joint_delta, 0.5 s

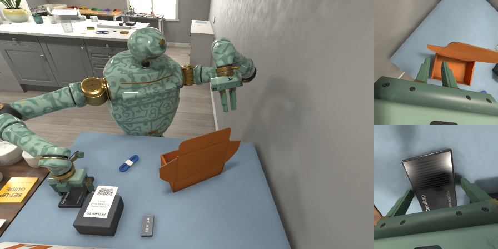R joints 75 88 -72 123 113 -98 -88, 393 -410 15, -1 0 -100, 45 89 -1, 110. L joints 119 44 -63 114 140 -138 117, 513 197 323, 48 -2 -88, -6 -100 -1, 26. Torso joints 208. Base. Camera 922 -243 690, -66 41 -63, 49 87 5

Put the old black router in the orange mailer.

R499502500503497503500465
